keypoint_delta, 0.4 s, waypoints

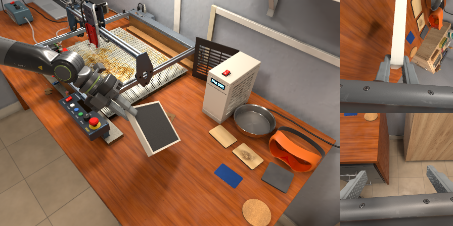R 36 475 -140, 54 68 50, 71 -5 -70, 110. L -107 532 491, 72 67 -17, 68 -74 -3, 19. Camera 704, 1 73 68, 100 -2 0

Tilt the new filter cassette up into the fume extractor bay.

R500500499 L546487545472536525497504535
